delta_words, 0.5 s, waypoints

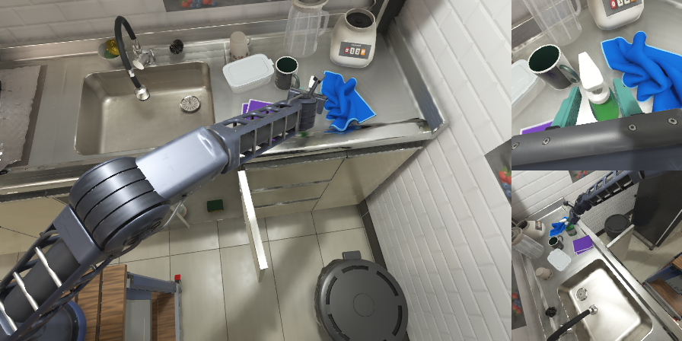R 178 770 627, 27 59 76, 95 -1 -33, 49. Camera 1788, 0 91 41, 100 0 0

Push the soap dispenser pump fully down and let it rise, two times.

R left 5 up 20 near 20 close 5
